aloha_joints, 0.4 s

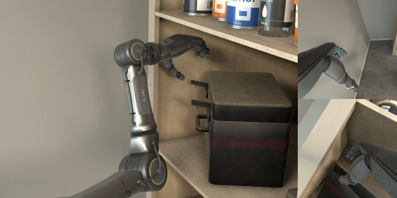R joints 80 28 88 -16 -93 25, 832 -364 280, 66 -33 -68, 55 -40 73, 75, tips 18 9 148, 25 102 150, 5 102 149, -15 103 145, -33 105 130. L joints 38 133 84 129 -94 6, 349 564 330, 0 0 -100, -100 0 0, 114, tips 18 13 147, 25 -124 148, 5 -125 149, -15 -125 145, -33 -123 122. Torso joints 896. Camera -608 -831 631, 88 37 -30, 39 -92 1
[0.667, 2.314, 1.459, 2.248, -1.639, 0.097, 1.00, 0.018, 0.013, 0.147, 0.025, -0.124, 0.148, 0.005, -0.125, 0.149, -0.015, -0.125, 0.145, -0.033, -0.123, 0.122, 1.394, 0.485, 1.532, -0.286, -1.623, 0.442, 0.66, 0.018, 0.009, 0.148, 0.025, 0.102, 0.150, 0.005, 0.102, 0.149, -0.015, 0.103, 0.145, -0.033, 0.105, 0.130, 0.896]

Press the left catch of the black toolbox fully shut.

[0.666, 2.314, 1.459, 2.248, -1.638, 0.096, 1.00, 0.018, 0.013, 0.147, 0.025, -0.124, 0.148, 0.005, -0.125, 0.149, -0.015, -0.125, 0.145, -0.033, -0.123, 0.122, 1.405, 0.502, 1.477, -0.264, -1.589, 0.459, 0.66, 0.018, 0.009, 0.148, 0.025, 0.102, 0.150, 0.005, 0.102, 0.149, -0.015, 0.103, 0.145, -0.033, 0.105, 0.130, 0.896]
